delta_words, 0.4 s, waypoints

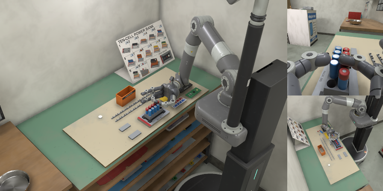R 74 1171 1364, -57 1 -82, -82 0 57, 14, tips 0 -20 158, 30 94 176, 0 17 160, -30 97 176. Base. Camera 1278, 0 63 77, 100 0 0

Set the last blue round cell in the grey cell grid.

R up 2 tipaway 0 open 5t500498500i500521488m500503500r500520487 B500500500
